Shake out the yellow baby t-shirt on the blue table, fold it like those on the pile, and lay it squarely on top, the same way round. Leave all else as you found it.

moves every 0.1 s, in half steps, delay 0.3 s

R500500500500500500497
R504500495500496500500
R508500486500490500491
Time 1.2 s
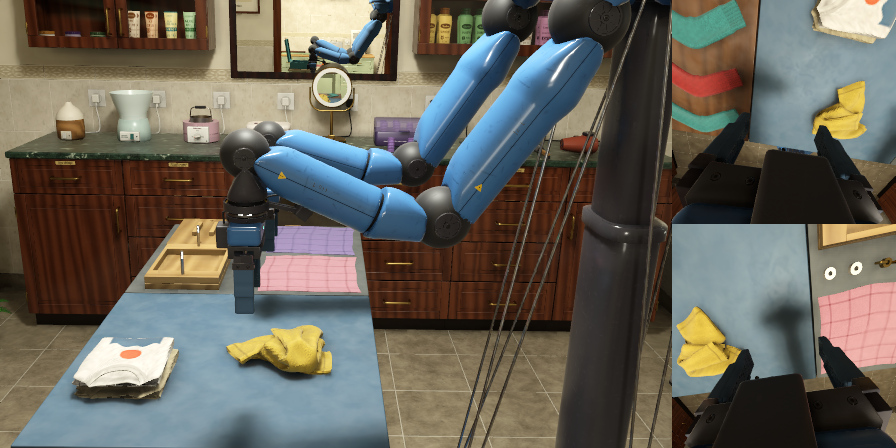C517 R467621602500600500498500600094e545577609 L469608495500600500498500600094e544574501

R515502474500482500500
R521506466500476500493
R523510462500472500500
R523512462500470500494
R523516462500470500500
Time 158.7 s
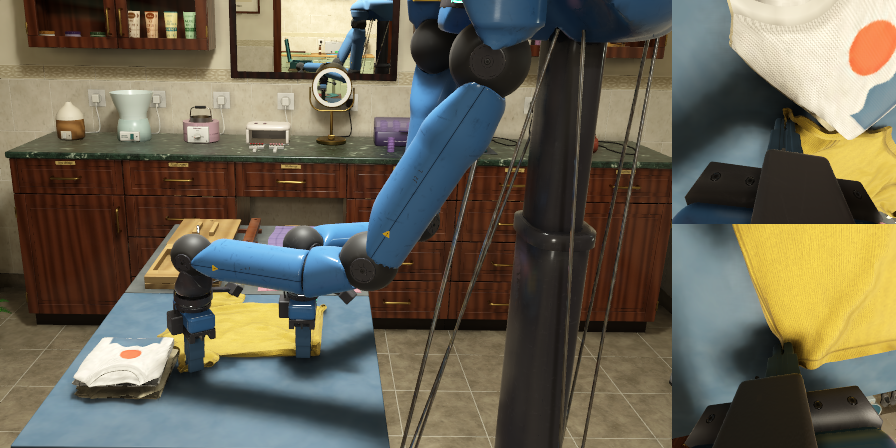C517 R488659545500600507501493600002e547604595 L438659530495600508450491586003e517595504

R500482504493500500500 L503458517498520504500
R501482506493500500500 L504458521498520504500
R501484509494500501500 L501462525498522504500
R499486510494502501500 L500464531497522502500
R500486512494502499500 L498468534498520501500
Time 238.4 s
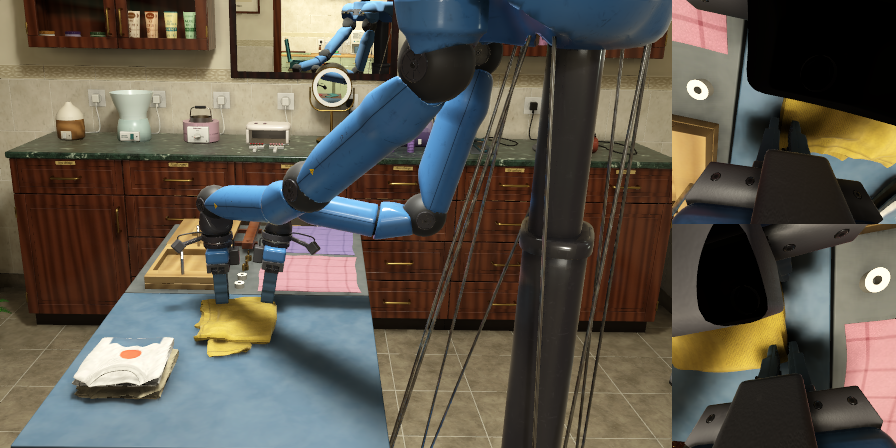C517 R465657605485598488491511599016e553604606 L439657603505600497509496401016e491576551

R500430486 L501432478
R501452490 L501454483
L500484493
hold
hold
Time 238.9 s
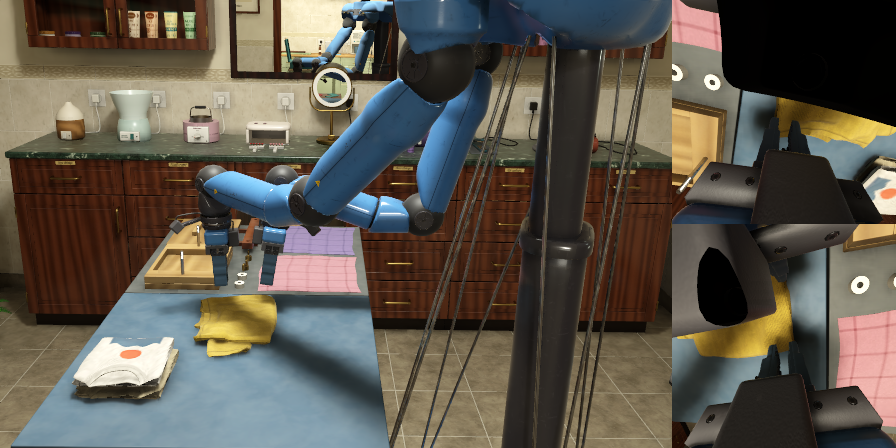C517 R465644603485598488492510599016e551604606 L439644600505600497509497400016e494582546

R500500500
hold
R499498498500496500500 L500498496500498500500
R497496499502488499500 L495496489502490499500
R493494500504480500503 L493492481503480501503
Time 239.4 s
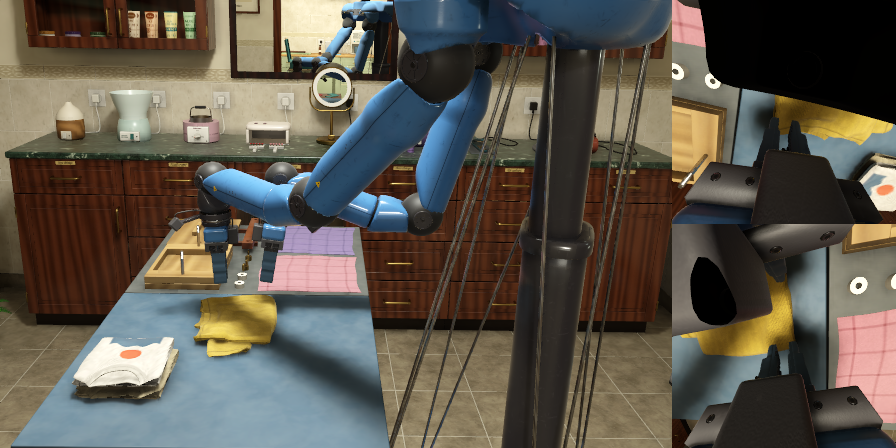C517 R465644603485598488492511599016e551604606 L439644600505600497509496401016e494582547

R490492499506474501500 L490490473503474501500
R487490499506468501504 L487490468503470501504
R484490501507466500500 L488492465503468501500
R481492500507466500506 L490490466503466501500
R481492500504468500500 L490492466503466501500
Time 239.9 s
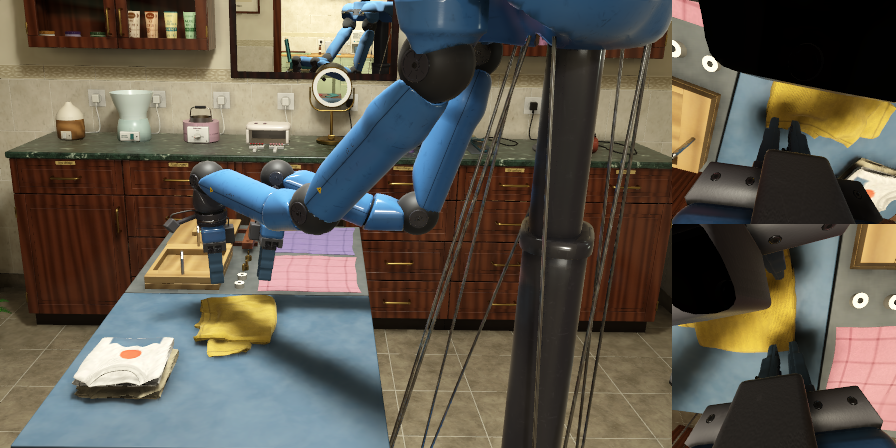C517 R462642602487599489471507596016e548603606 L437642594505600500528499404020e494585542

R478494499504468500500 L490492466501468502503
R477494500507466500500 L492494465500468500500
R476494499506466499500 L492496465500468500500
R470494497503466498500 L493496462500466500500
R466496495504466500503 L494494461499466498500
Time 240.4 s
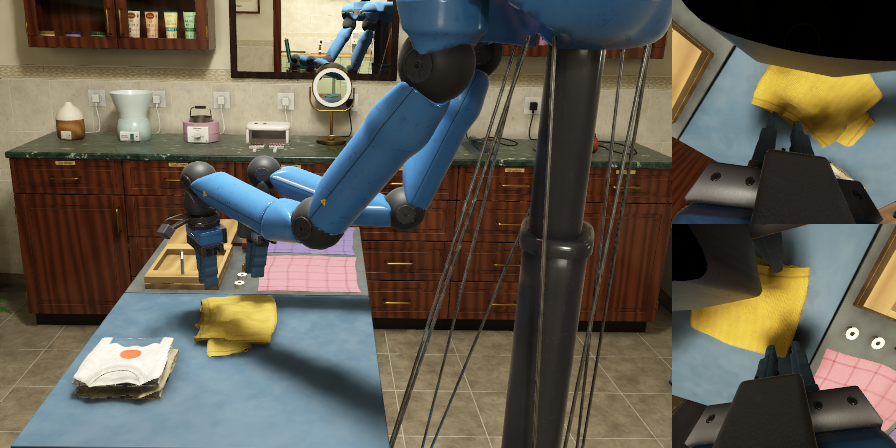C517 R457641602491599491443502582022e540600606 L434640585504600504557501418023e496589535

R465496496504468500500 L494496461499466498500
R465496496504468500504 L496498463499468498503
R465496496506466499500 L497496464497468499500
R466496495505466497500 L498498466497466499500
R467496497503468498500 L500500469498466497500
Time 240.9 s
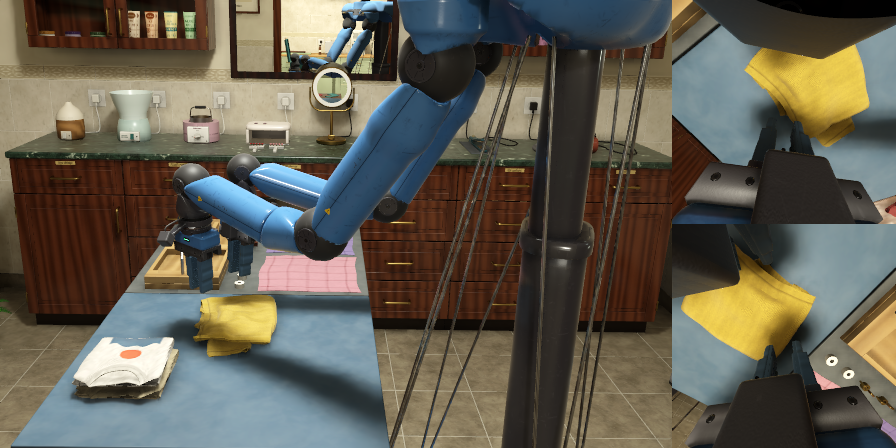C517 R447640602495600493420500560026e529595605 L433639575503600504580500440023e497592529

R470496497503468498500 L501498471498468497500
R472496496502466496500 L502500473496470498500
R473498495502466496503 L502500473496470498500
R473498495504468495500 L503500475495470496500
R475498497504468495500 L502500477495470496503
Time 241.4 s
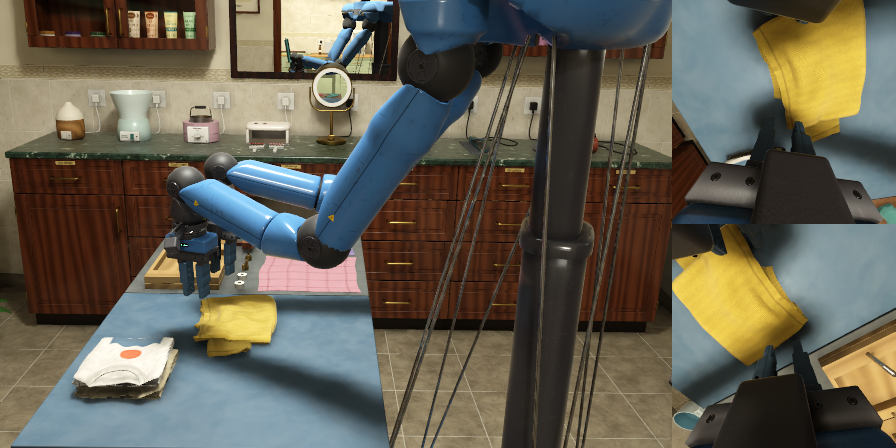C517 R439639601500600496405501531026e518588604 L433639566504600503595497467026e499594526

R475498497502466496500 L502498477496468498500
R479498497503470498500 L503498482496472498500
R485498498502478499500 L503500486496480498500
R490498499502486499500 L502500492497488499500
L502500496500494500500
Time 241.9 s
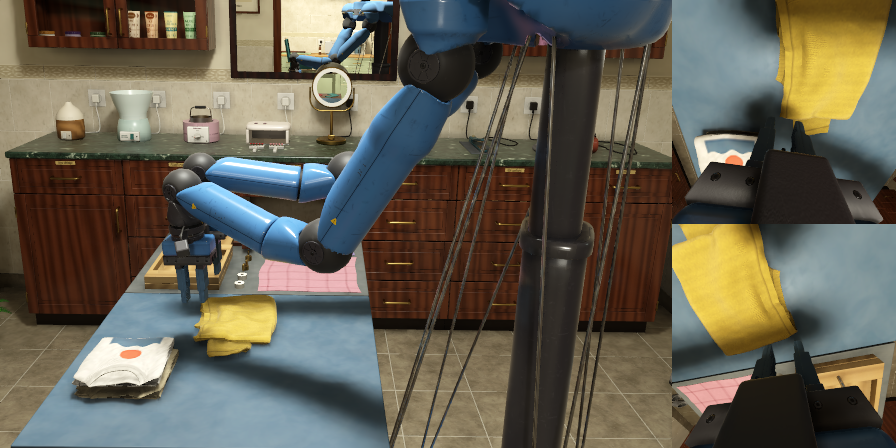C517 R432639600505600500400505501029e509580603 L433638560506600501600494496029e499595523

hold
hold
L501498502
hold
hold
L500500500
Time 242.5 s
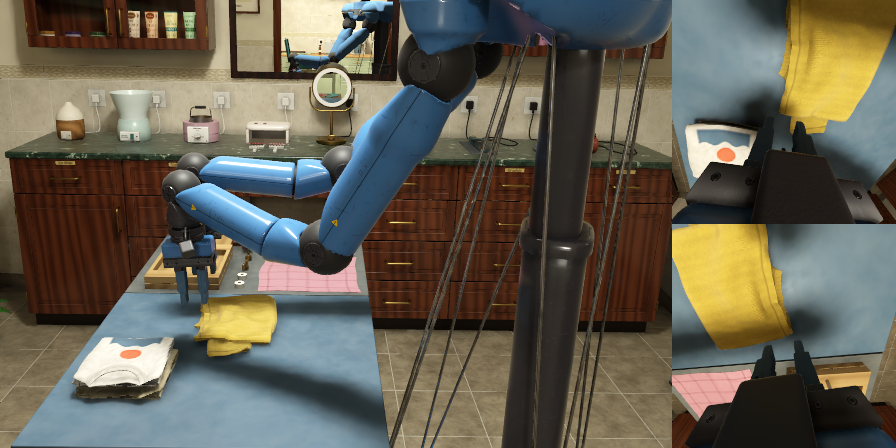C517 R430639599505600501400505494029e507578602 L433639559507600501600493502029e499595523

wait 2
R500504500 L500504500
R500518500e498518501 L500518500e500518500
R500532500e500536500 L502532499e500536500
R500538500e500544500 L502538499e500542500
R500532500e500534500 L498532501e498534501
R500518500e500520500 L500520500e498520501
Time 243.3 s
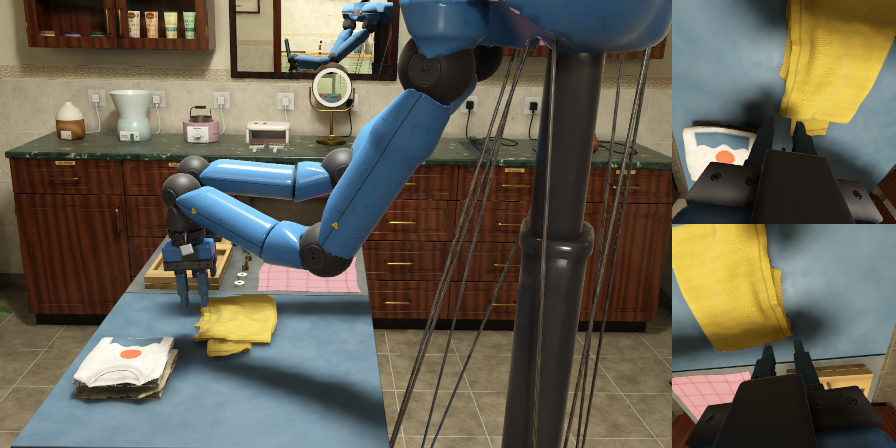C517 R431643599505600501400505495029e507582602 L434643559507600501600493502029e499599523

hold
hold
R502500499
hold
hold
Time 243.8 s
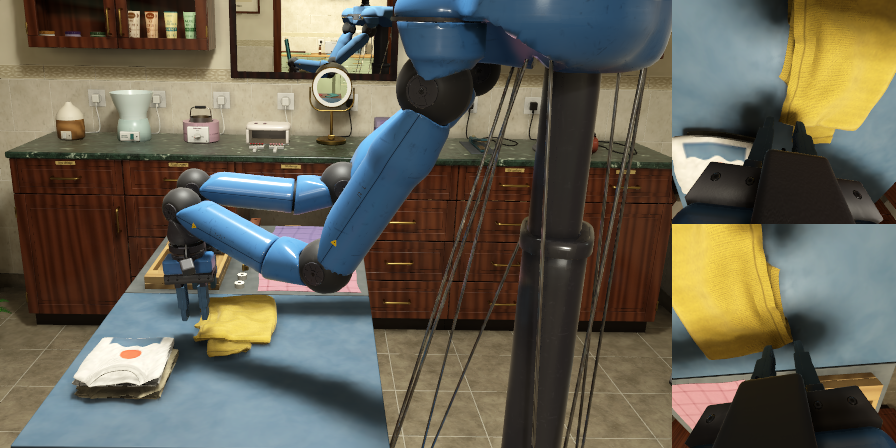C517 R430647599505600501400505495029e507587602 L433647559507600501600493502029e499604523

R500504500500498500500 L500502500
R497508499 L503508501
R496512498498496501500 L506516501499500498500
R496518498498494501500 L506524501
R496524498499494498500 L503526501501500497500
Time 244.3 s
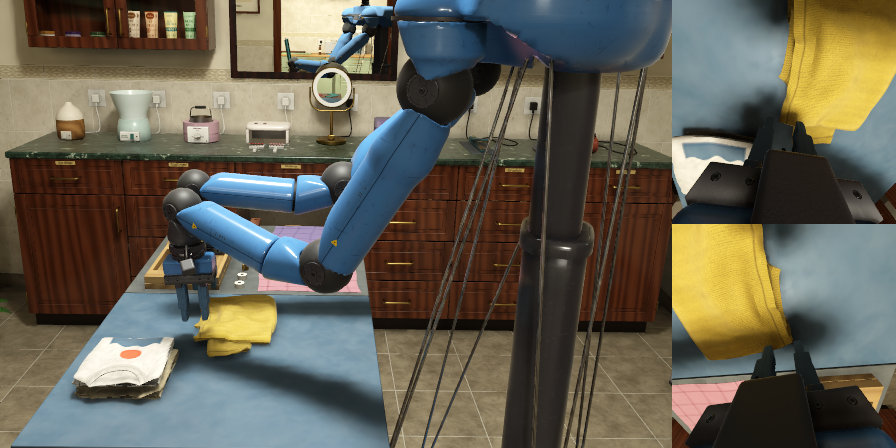C517 R430648599505600501400505494029e507586602 L434648559507600501600493502029e500604523

R496526498499496498500 L503528501
R497524499500496500500 L500526500
R500526500 L502526499
R500524500 L500522500
R500518500 L500518500
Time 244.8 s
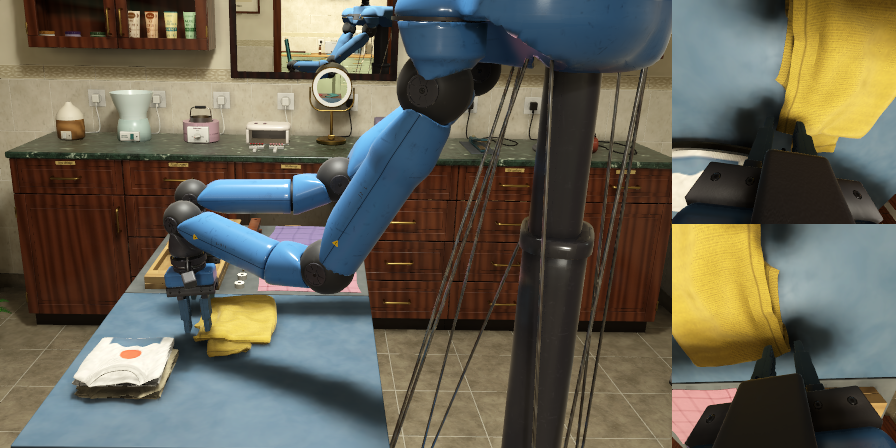C517 R429655599506600500401506489029e505584602 L434656559509600500600491502029e500604523

R500510500 L500510500
R500504500498500501494 L500504500500500500494
R502500499 L502502499
R504500500500500500489 L504502500500500500488
R506500501 L504502500
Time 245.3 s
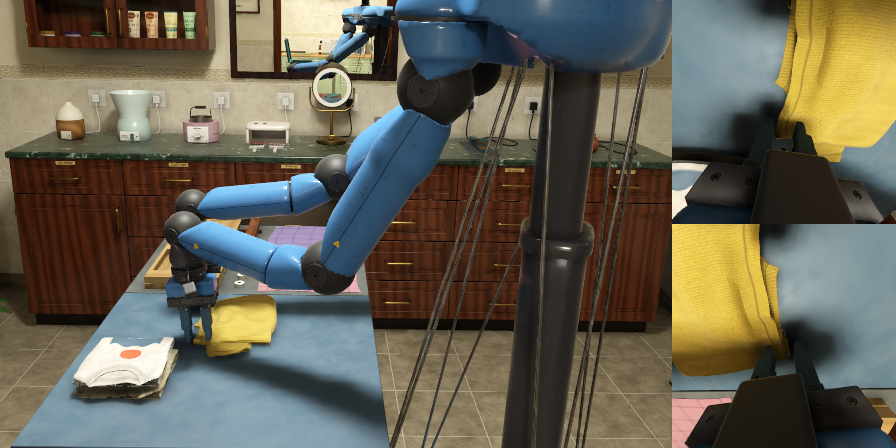C517 R429659599506600500401506489029e504583602 L434659559509600500600491502029e500604523

R506500501500500500492 L506502501498500501483
R506500501 L507502500
R506500501 L506502499500500500494
R504500500500500500497 L506502499
R504500500500500500495 L504502500500500500495
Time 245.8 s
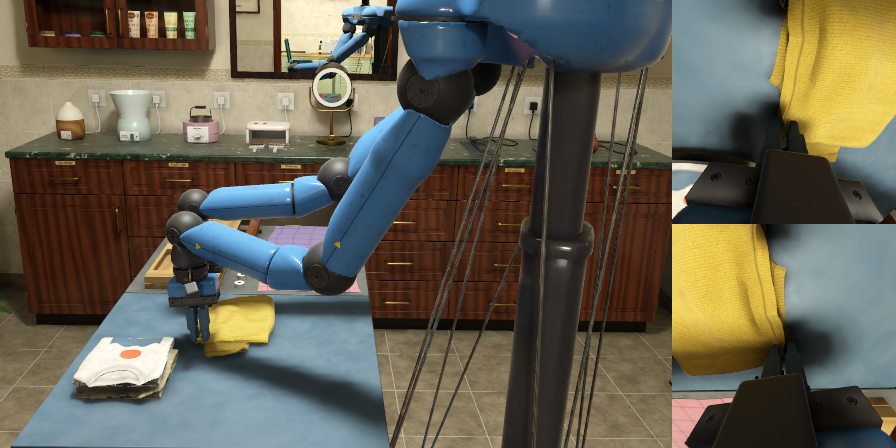C517 R430659599506600499401505489010e506585602 L436659559508600500600492502012e501605522

R506500501 L507502500
R506500501
L506502499
hold
hold
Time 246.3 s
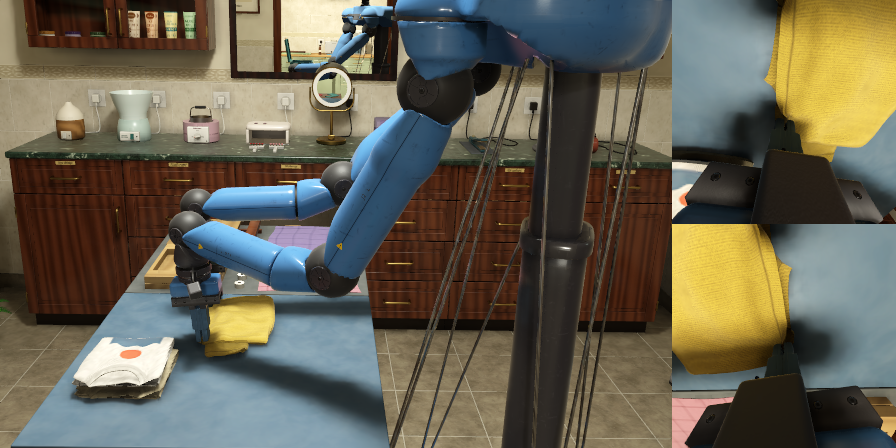C517 R432658599505600499401505488003e507587602 L437659559509600501600491502003e502606522

R500500500
L500502500
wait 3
R503486501501502502500 L502490499500500504500
R503470501501502506500 L504474500503498508500
R507454500501502509500 L510456501506498513500
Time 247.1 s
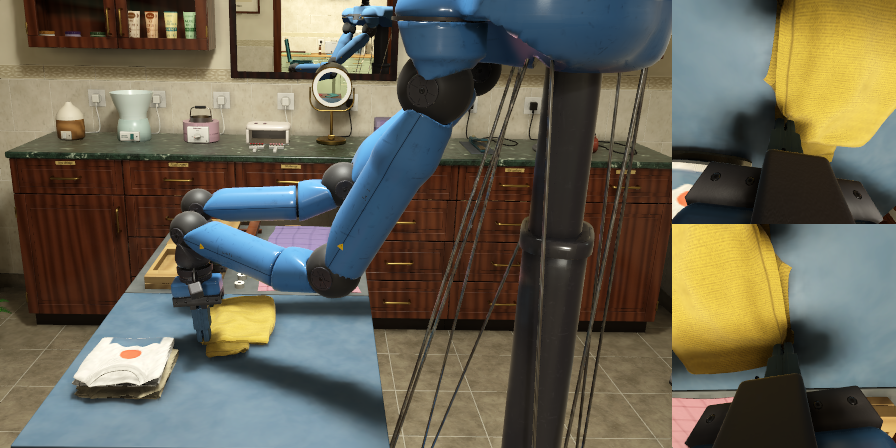C517 R432658599505600499401505488003e508587602 L437659559509600500600491502003e503606522

R516442499500502512500 L514446500505500516500
R523438500501502513500 L520444502505500516500
R529442501500502514500 L527446502505500516500
R534446502500502514500 L532450501505500516500
R540450503501502516500 L534454502505500516500
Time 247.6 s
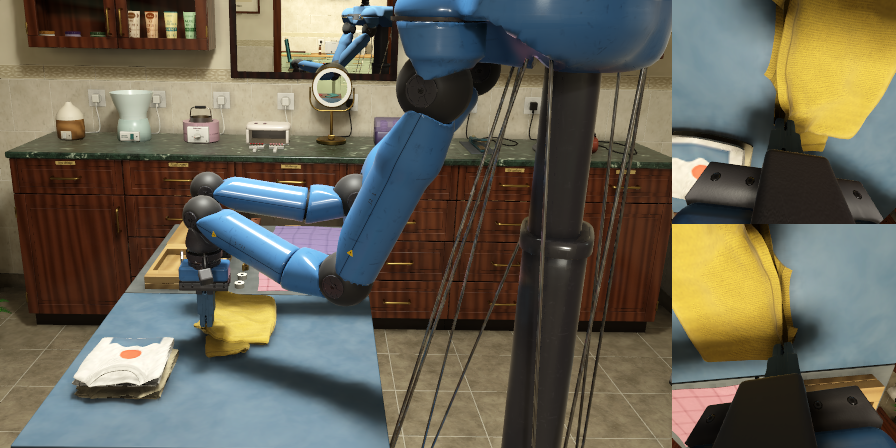C517 R435646599496600500401496491003e517596602 L440648559497600505600503503003e510609519

R543456501499500517500 L539458502506500517500
R549460503499500517500 L543462501504500518500
R553464502500502519500 L546466502503498520500
R556468503500502519500 L549470503503498520500
R556474503499502517500 L552476503503500520500
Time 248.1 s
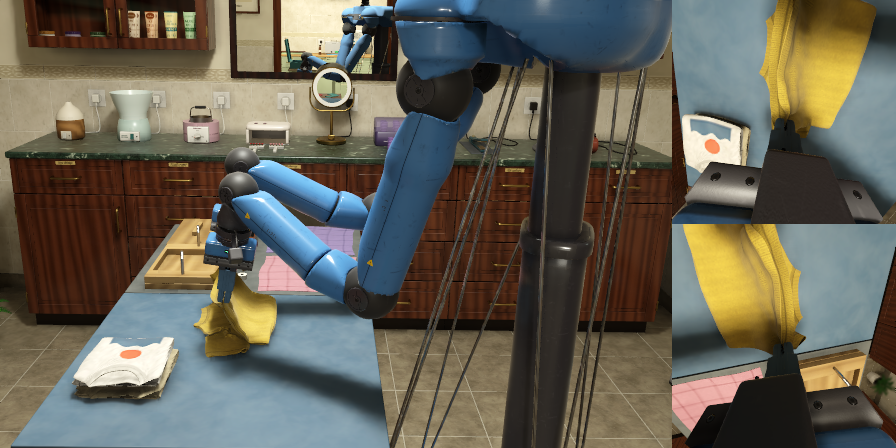C517 R446632600480598500402480492003e532605603 L450635560480598510598520503002e522613514

R556478503499502517500 L554480504502500518500
R559484503498500515500 L554484504502500515500
R563488503499500513500 L556488503500500512500
R563492503500502512500 L556494503500500512500
R563496503499502510500 L556498503499500510500
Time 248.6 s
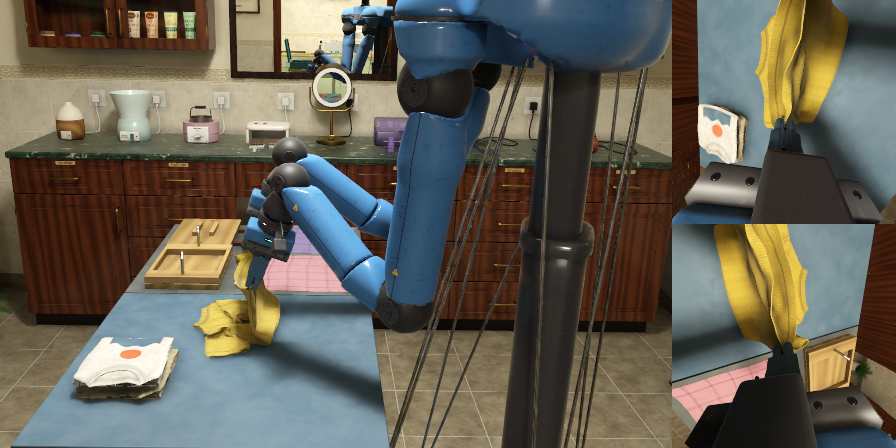C517 R462625601463593499407463494003e551613604 L464629561463592512593536505002e535615506

R563502503500500507500 L559502503498500508500
R563508503500500507500 L559506503500498507500
R563512503500502507500 L558512502499498506500
R561516504499502506500 L556516503499500506500
R561522504499500506500 L554520504499500506500
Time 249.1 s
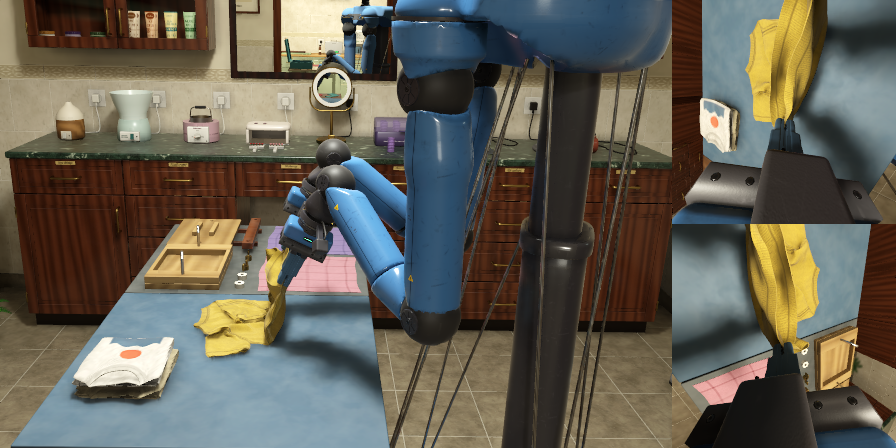C517 R479625602455589499411455495003e573615605 L480628561455589511589545505002e543615496

R559528503499500506500 L554524504498500504500
R556534503500502500500 L553532502496500498500
R556538503500502493500 L550538501496500493500
R552546503500502488500 L546542502495500489500
R546550502500502488500 L543546504494500487500
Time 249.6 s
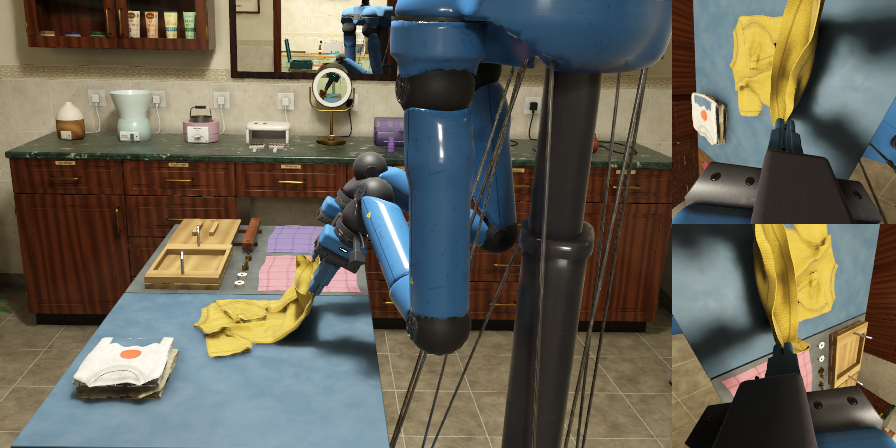C517 R496631603451587499413451496003e598612606 L496635562452587508588548505002e544614486

R542554502500502488500 L537550503494498487500
R534558502499500487500 L532554501494498487500
R527562502499500484500 L524558501495500484500
R519562500501502483500 L517558501494500483500
R510552501500502486500 L510548501495500484500
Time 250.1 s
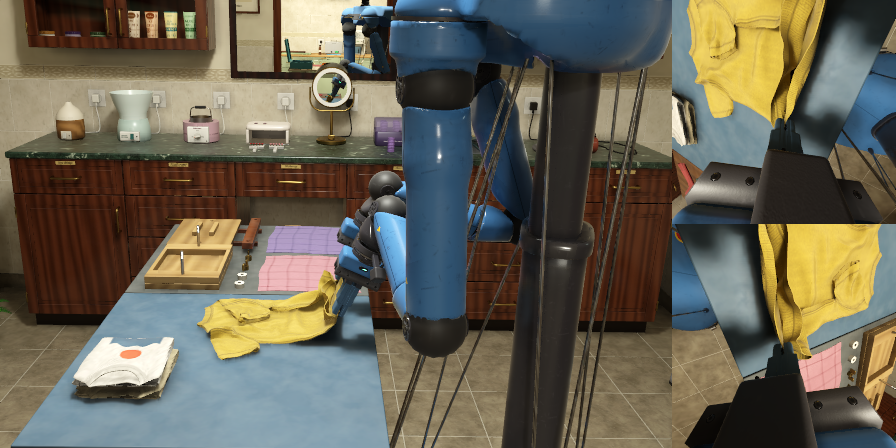C517 R508646603461592499408461497003e609608606 L507648563461592503592539503002e542614485

R506538501500500488500 L504534502497500488500
R503520501 L502518499
hold
hold
hold
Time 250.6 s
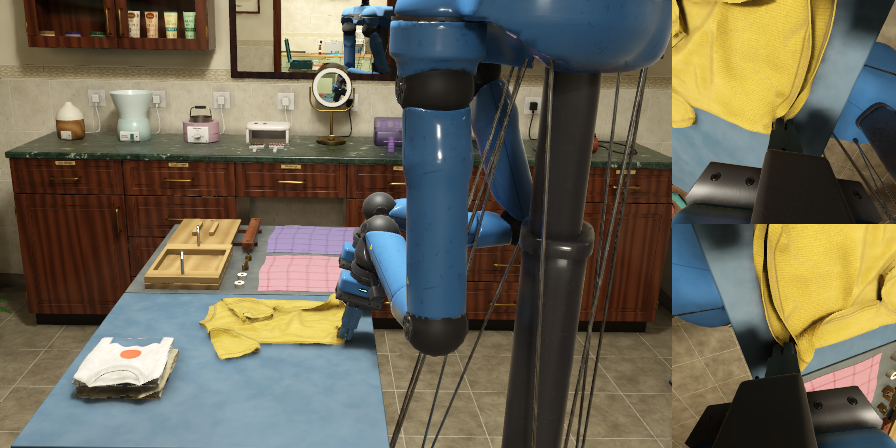C517 R511658603472596500404472498003e607609606 L509659563472596499596528502002e543614486

L498500501499500498500
hold
hold
hold
R500500500500502500513 L502500499500500500514
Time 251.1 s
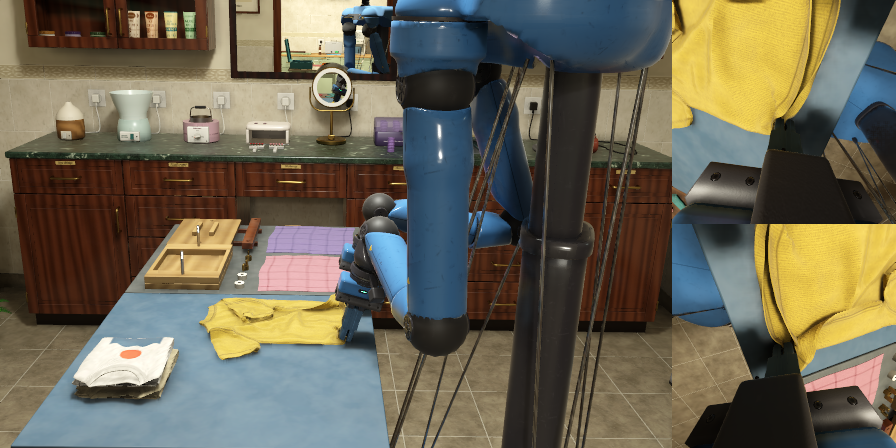C517 R511658603472596500404472498003e607609606 L509659563473596499596527502002e543614487

hold
hold
hold
hold
hold
hold
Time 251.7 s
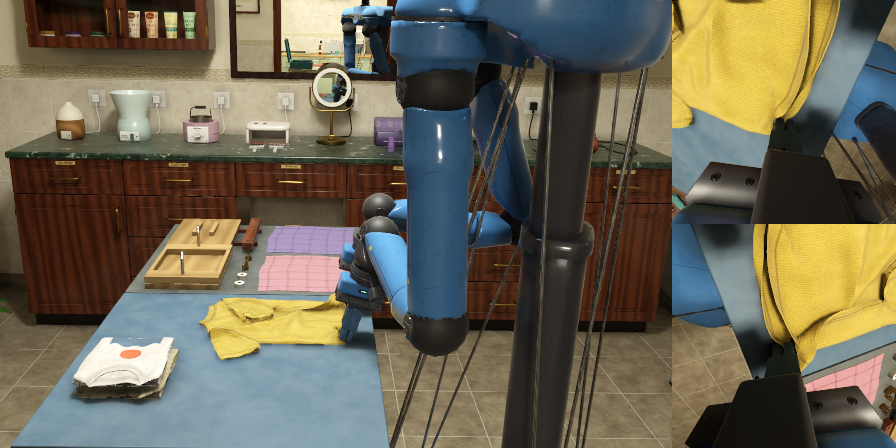C517 R511658603472596500404472499015e607609606 L509659563473596499596527502014e543614486

hold
R502498499 L501498502
R507492500 L507492500
R512488500 L512488500
R516492499 L516492499
R519502500 L517500501
R514512500 L514506500
R507518500 L507508500
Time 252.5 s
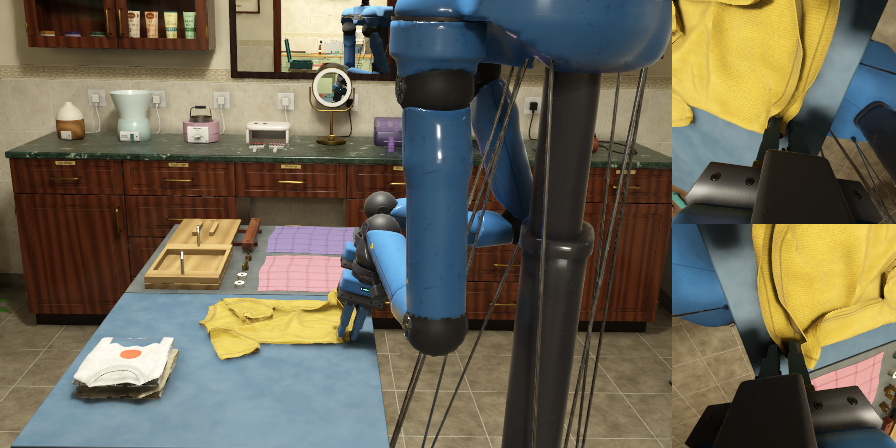C517 R513656603472596500404472499016e609608606 L511658563473596499596527502016e542614486

R503514501
R503500501 L500498500
R500480500 L500486500
R493464500 L496472500
R474452500 L477456500
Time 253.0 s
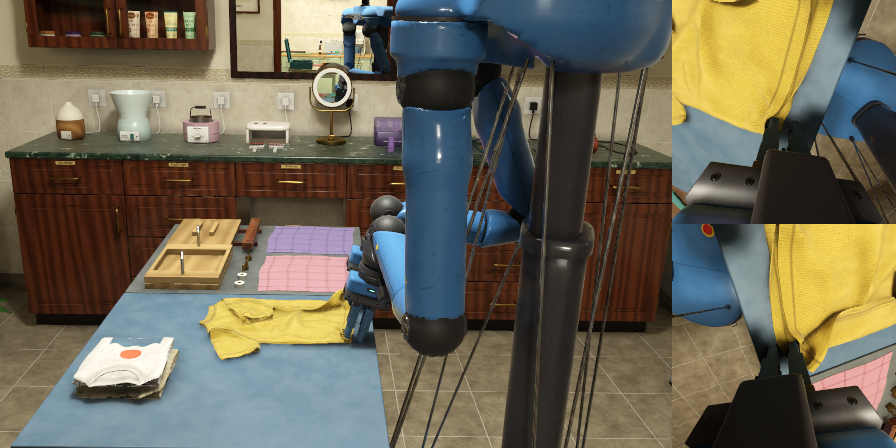C517 R515659604472596500404472499016e612607606 L513659563473596499596527502016e542614486

R464452499 L464448499
R476470499 L476468499
L493490500
hold
hold
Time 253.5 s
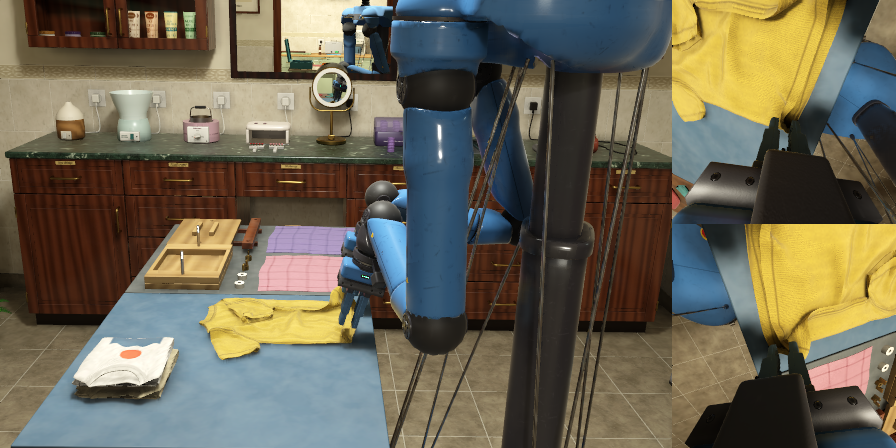C517 R510649603472596500404472499016e604610606 L508649563473596499596527502016e543614489

hold
hold
R498500501 L498500501
hold
hold
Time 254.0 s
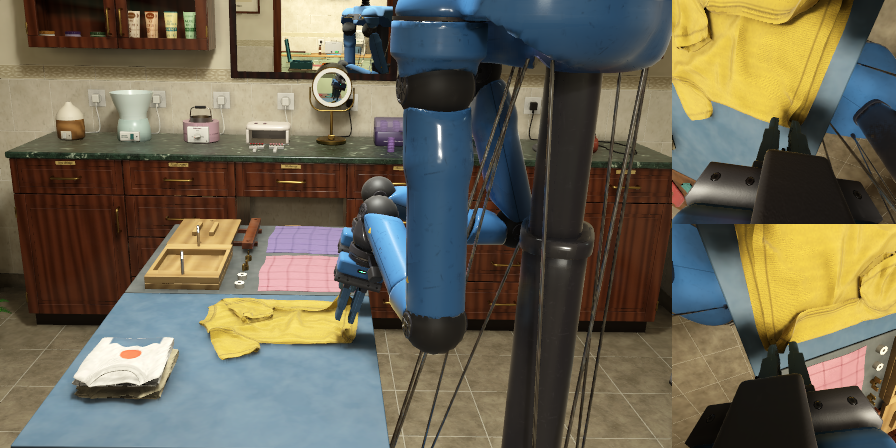C517 R510648603472596500404472499016e604610606 L508649563473596499596527502016e543614489

hold
L497500499
L487500501
L475500501
L466504502501500502500
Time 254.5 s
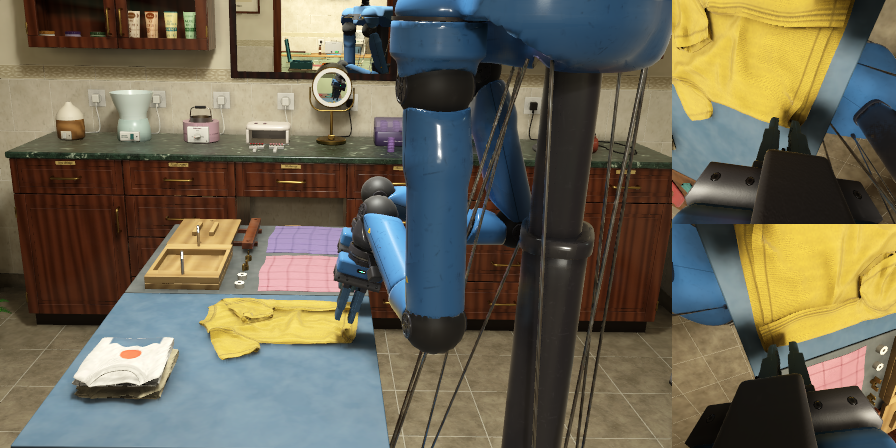C517 R510648603472596500404472499016e604610606 L508649563473596499596527502016e543614489

L463508502
L474520500
L487530501
L497532499
L507528500
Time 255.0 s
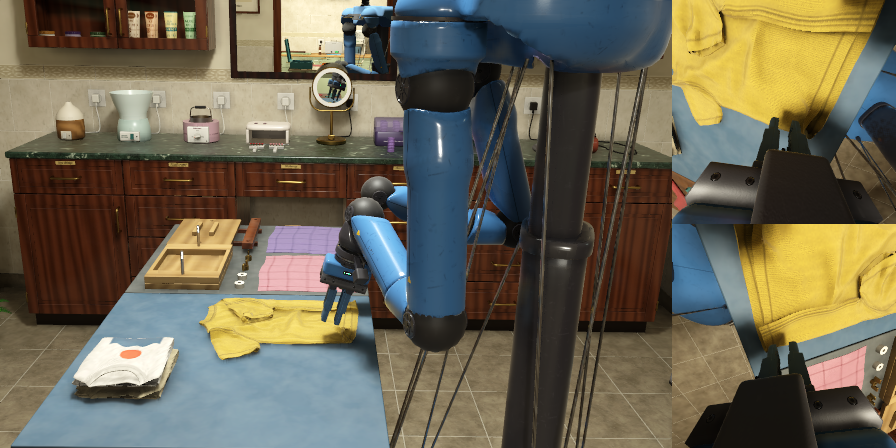C517 R510648603472596500404472499016e604610606 L500651563472596499596528502016e543615491

L526518500
L539510499
L535510499
L522512501
L510508501
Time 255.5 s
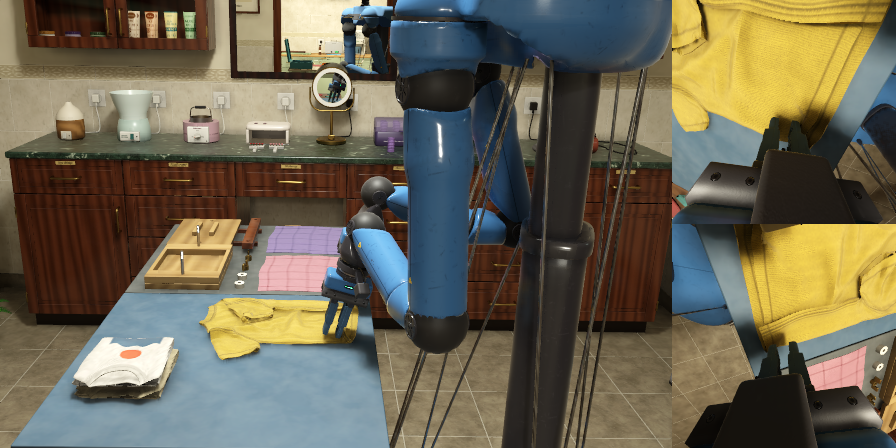C517 R510648603472596500404472499016e604610606 L504658563472596499596528502016e543614488

hold
hold
R499500498498504497500 L501482497503500498500
R498498497495510496503 L498462497508496497500
R497496492493518497500 L493460493511486498500
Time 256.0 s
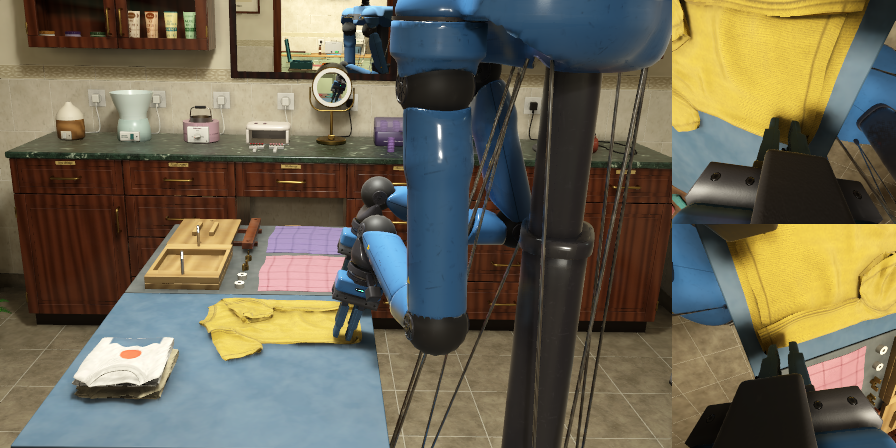C517 R510648603472596500404472499016e604610606 L507659564472596499596528503016e543614487

R495498489493524497500 L488468489512478497503
R494500487492524495500 L480478484511472495500
R494500487491524496500 L472486482510468494500
R496500486492526498500 L465490482510468494500
R495500484493526497500 L460490481510468494500
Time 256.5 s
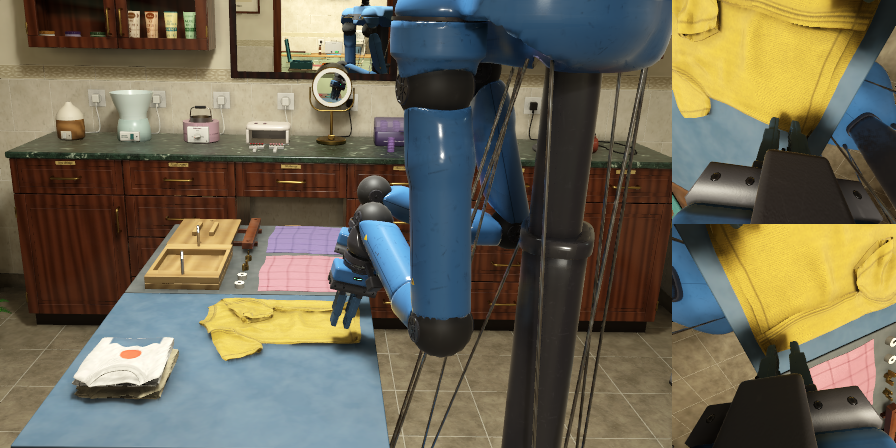C517 R509648601475597499404476517019e601611607 L505650561475597505595524519016e545614485

R495500484493524497500 L457492480510468494500
R495498484492524498503 L455494481509468492500
R494498483491526496500 L453496482509466492500
R494500483492526495500 L453496482510466494503
R496500482493524497500 L457498484508468495500
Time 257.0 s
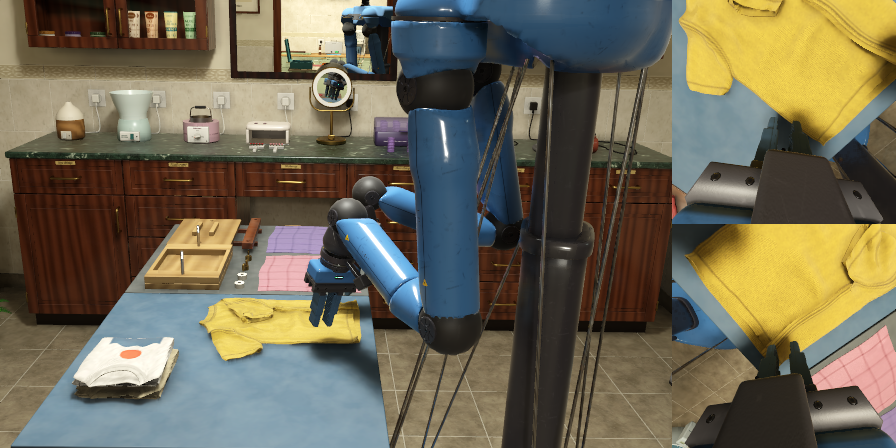C517 R508648597477597498411480541019e598612608 L494648556480598507586514549019e549614489

R496500479493524497500 L461498487508468495500
R496500479493524497500 L464498487508466495500
R495500477495524496500 L468500487506466494500
R494500475495522496503 L468500487503466493500
R495500473496522498500 L469500489503466493500
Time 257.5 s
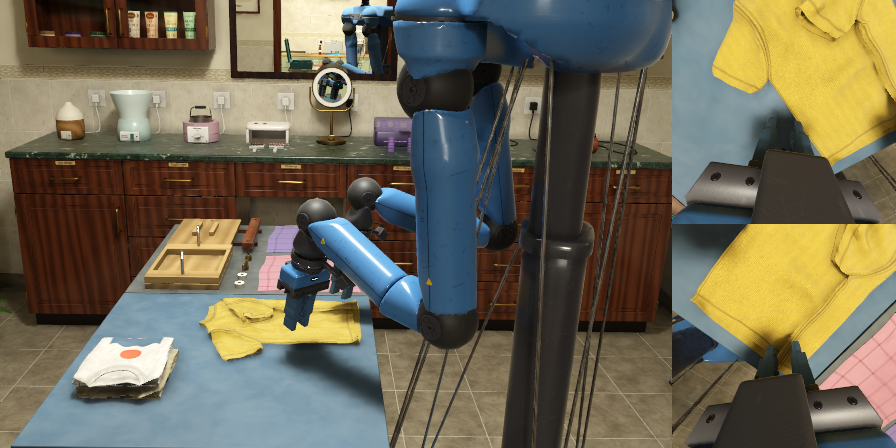C517 R506648592480598496423486562022e593613609 L482647552483598510566503575022e548615494

R496500472496522498500 L469500489503466493500
R497500469497522495504 L470500490503466493503
R497502469497522495500 L470502490503466493500
R496502467496522498500 L471500492504466495504
R495502465496522498500 L474500493504466495500
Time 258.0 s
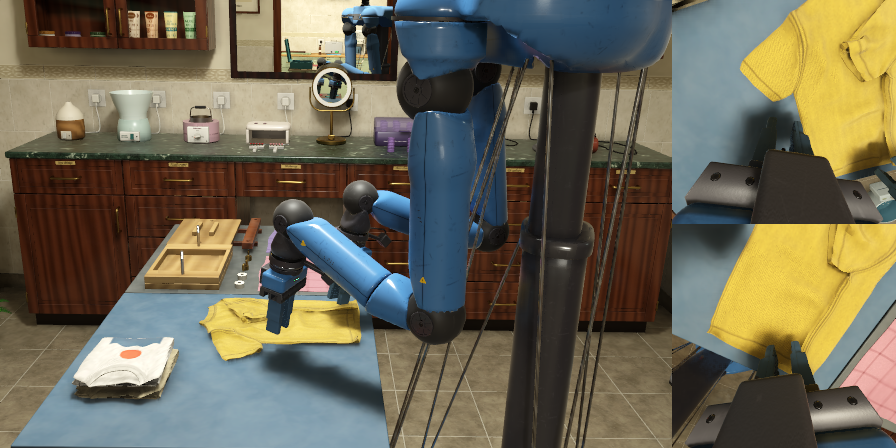C517 R505648584482598497438491578026e588614610 L474648548487599509539497592022e543615500

R497502464495522496500 L474500493505466492500
R498502466497524495500 L475502494505466492500
R498502466497524495503 L476502496503466493500
R495502465500524496500 L478502495501466494500
R498502466501526494500 L479502497501466494500
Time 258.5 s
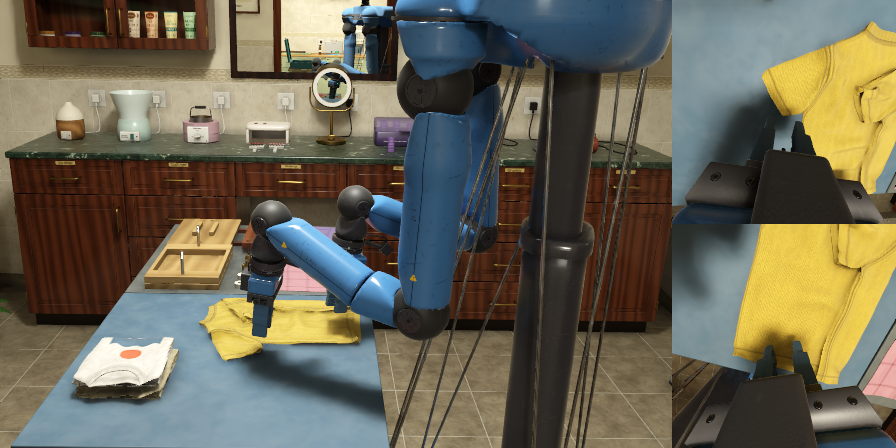C517 R504649575485599498456495590026e582615609 L466648546490599509506492599026e538615504

R498504466501528494500 L480504498500466493500
R498506463501528494500 L480506498500466493503
R498506463501528494500 L482508497501468494500
R497506464501528494500 L485506498500468496500
R498506471501522494500 L487504499500472496500
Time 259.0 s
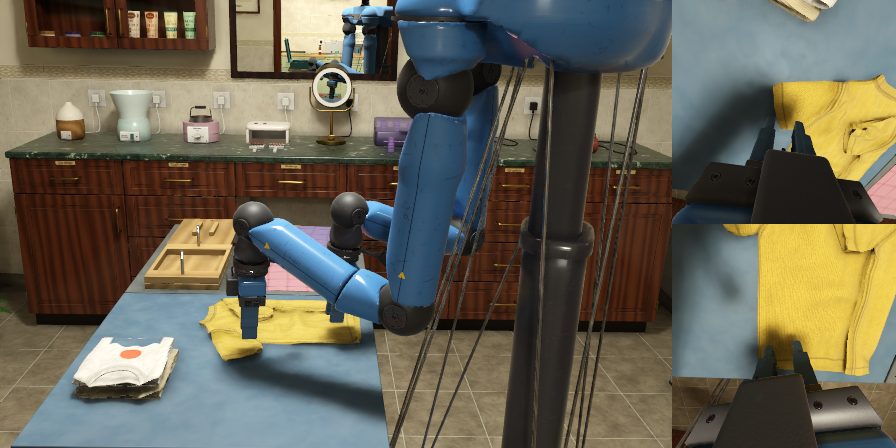C517 R503650565490599502480496598026e574615605 L461649545494600507473491596026e532615507

R501504478502516496500 L492504498501480497500
R500500488
L500500500500498500500
R500500500
hold
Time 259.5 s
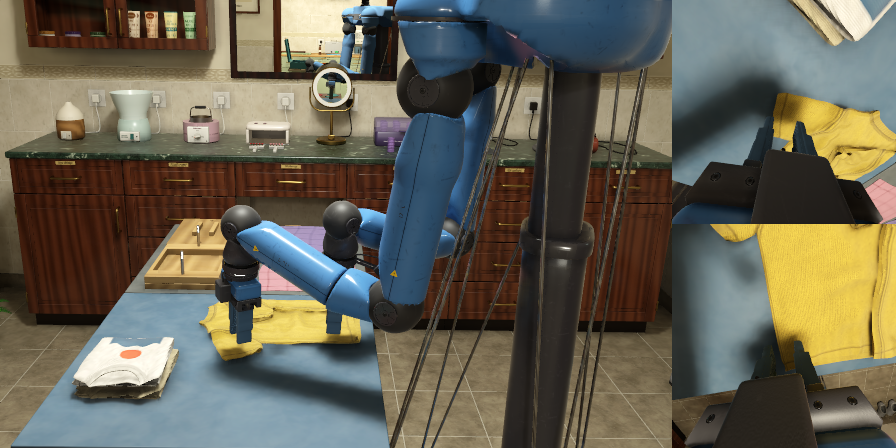C517 R503652558494600505498494600029e568615601 L458651545496600507453492588029e529615508

hold
R507504500 L501504497
R513510499 L502510496
R518516498501502497500 L506518494499500498500
R519520500502502496500 L506522494
R514524500 L502526496
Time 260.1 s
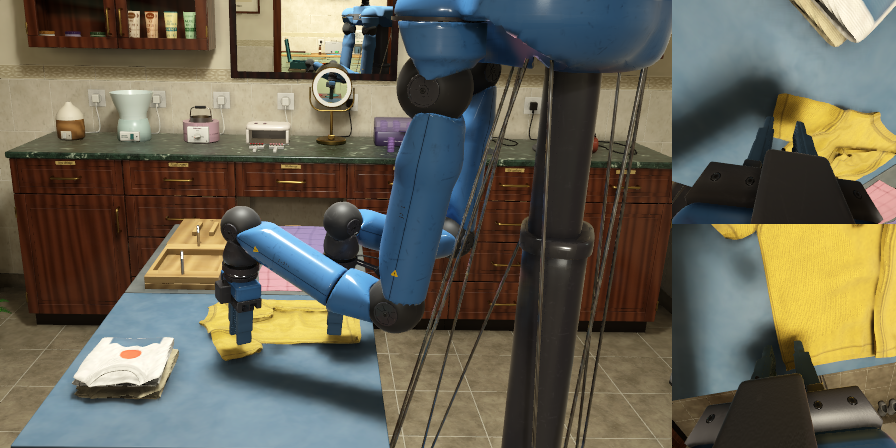C517 R504653558494600505498495600029e569615602 L458652545496600507453492588029e529615507

R507526500 L502528499
R503522501 L500524500
R500514500 L500518500
R500508500
R500502500500500500495 L500502500500500500494
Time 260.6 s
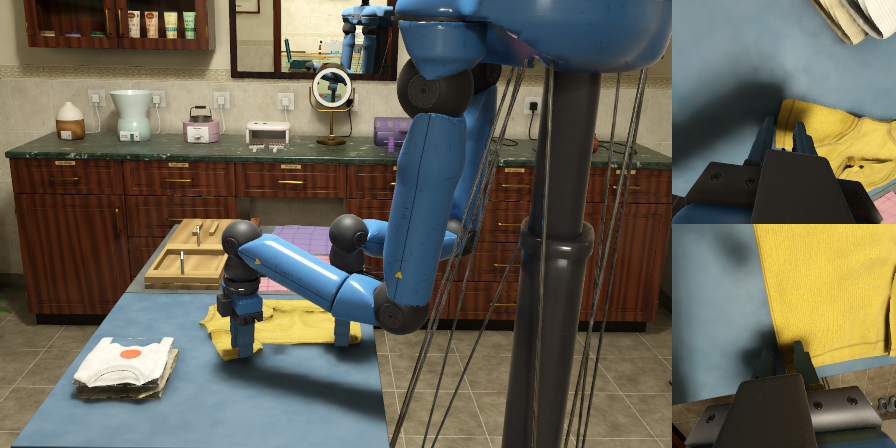C517 R507659558496600506498494600029e571615603 L458659544497600506453493588029e531615507

R501500502 L499500503
R500500504500500500489 L498500504500500500488
R500500507 L498498504
R499500506500500500490 L499500506500500500491
R500500504 L499500506
